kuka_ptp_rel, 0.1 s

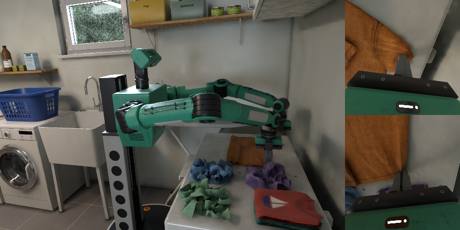R joints 104 22 -119 76 -71 71 -38, 694 -131 24, 0 0 -100, 100 -6 0, 3. L joints 97 11 -115 47 111 -79 -61, 786 131 25, -1 1 -100, 100 -6 -1, 0. Torso joints 554. Base. Camera 531 -1210 551, -24 93 -26, 97 24 -6

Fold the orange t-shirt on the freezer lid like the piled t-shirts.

R: GRIP(0.2)
L: PTP_REL {A1 0.18, A2 0.33, A3 0.07, A4 0.54, A5 -0.07, A6 0.19, A7 0.19}
L: GRIP(21.0)
